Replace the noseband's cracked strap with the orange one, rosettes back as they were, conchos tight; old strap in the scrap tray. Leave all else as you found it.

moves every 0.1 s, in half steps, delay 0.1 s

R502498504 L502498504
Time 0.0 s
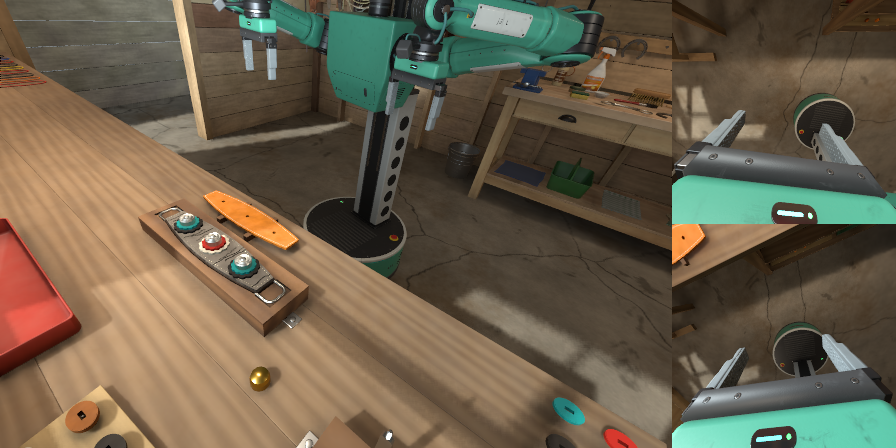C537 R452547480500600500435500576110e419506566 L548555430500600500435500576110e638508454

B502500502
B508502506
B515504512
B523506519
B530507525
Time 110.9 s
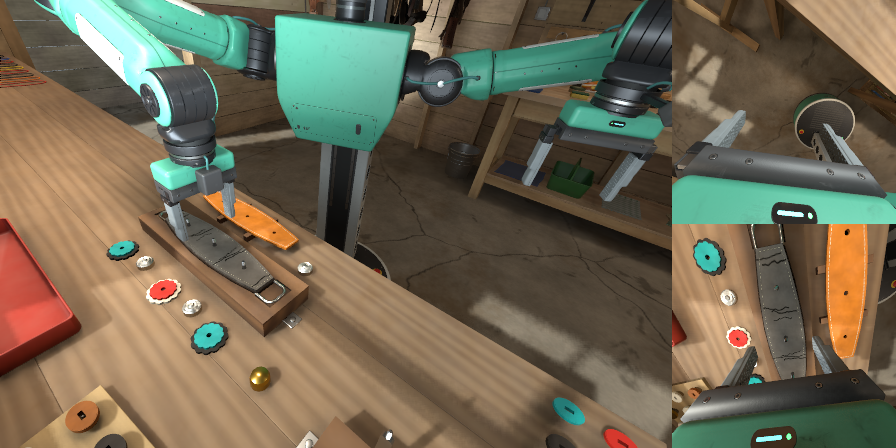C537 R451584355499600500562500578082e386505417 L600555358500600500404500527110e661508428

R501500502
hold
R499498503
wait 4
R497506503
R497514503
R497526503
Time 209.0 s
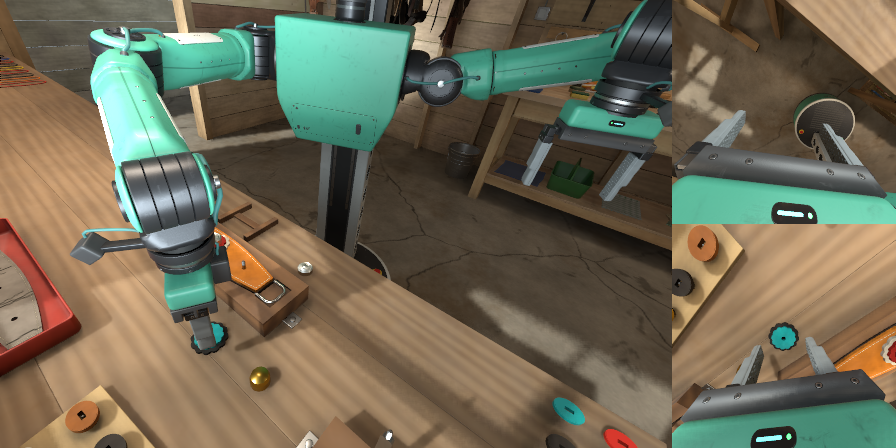C537 R461596315500600500452500588063e414531395 L600554358500600500404500527110e661508428

R499508503500436500500
R499502503500464500500
hold
hold
hold
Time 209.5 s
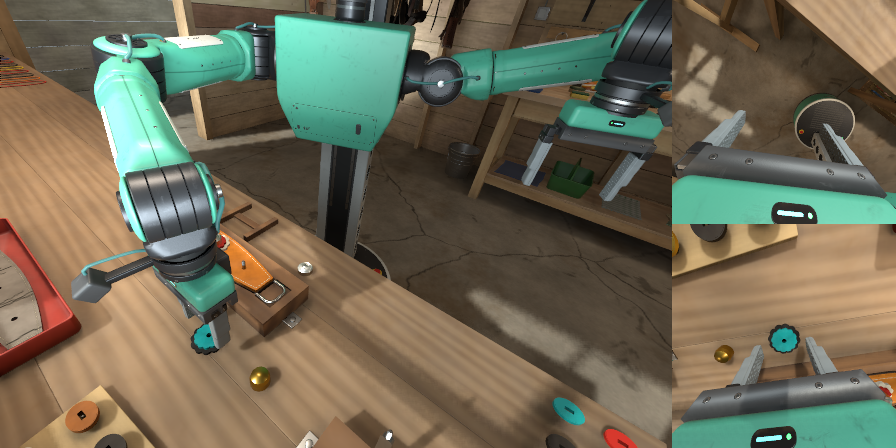C537 R461599315500600500422500562063e415533395 L600554358500600500404500527110e661508428

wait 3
R499504503
R498510505
R498520505
R498524505
R499520503
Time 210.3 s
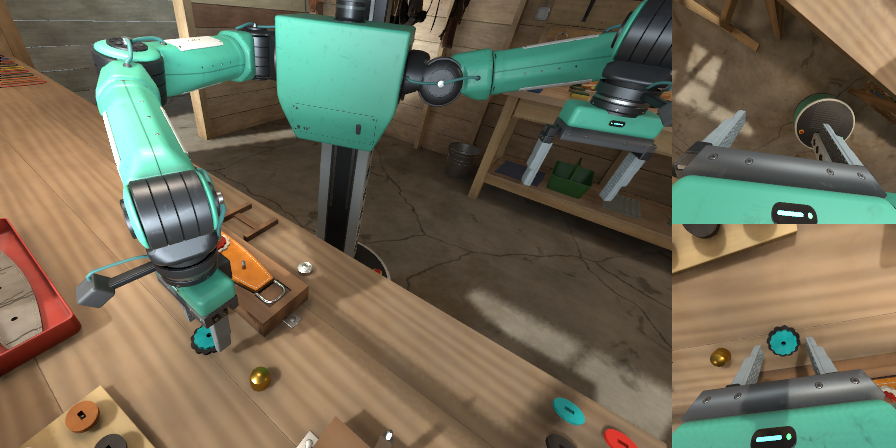C537 R461603315500600500422500563063e415535395 L600554358500600500404500527110e661508428

R499512503
R499508503
R499506503
hold
hold
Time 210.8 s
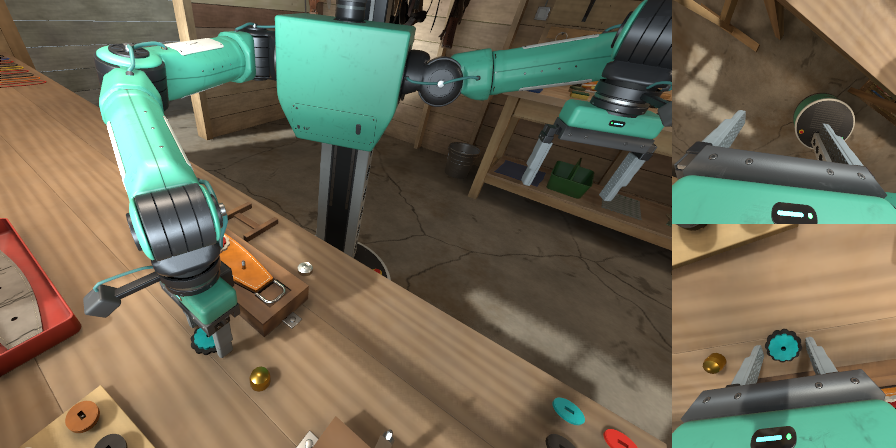C537 R461605315500600500422500563063e415537394 L600554358500600500404500527110e661508428

R499498503499500498495
hold
hold
R499498503500500500495
hold
R499498503500500500495
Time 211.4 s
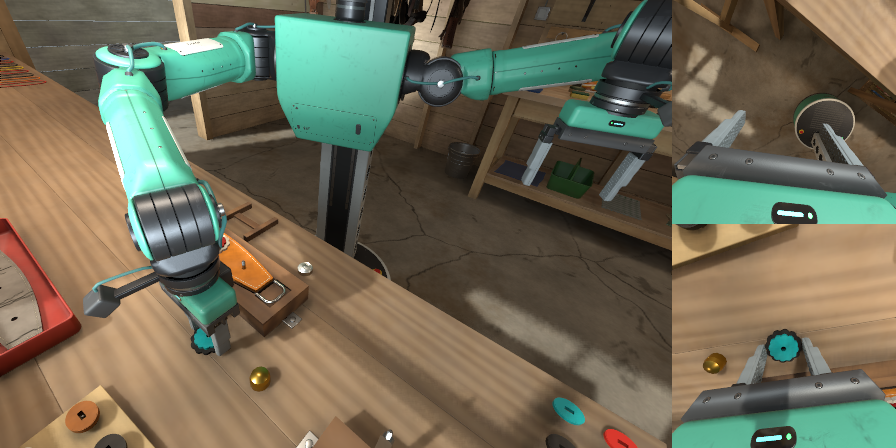C537 R461605315500600500422500563053e415537395 L600554358500600500404500527110e661508428

hold
R499498503498500501495
hold
R497498503500500500495
hold
